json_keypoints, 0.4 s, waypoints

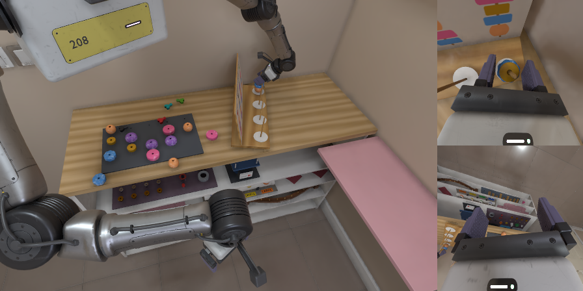R 506 -43 1082, 0 0 -100, 0 -100 0, 94. L -4 702 943, -62 -26 -74, -38 92 0, 50. Base. Camera 630 -195 1679, -46 45 -76, 69 73 1
{"right": {"points": [506.3, -42.6, 1201.5, 506.3, 14.4, 1081.5, 506.4, -99.6, 1081.5]}, "left": {"points": [70.3, 732.7, 1032.2, -17.0, 733.9, 942.8, 9.9, 669.3, 943.0]}, "base": [0.0, 0.0, 0.000]}

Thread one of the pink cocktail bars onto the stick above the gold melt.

{"right": {"points": [506.3, -42.7, 1201.4, 506.3, 14.3, 1081.4, 506.4, -99.7, 1081.4]}, "left": {"points": [91.8, 720.0, 1092.9, 4.8, 727.2, 1003.4, 27.3, 660.9, 1003.5]}, "base": [-0.1, -0.1, 0.000]}
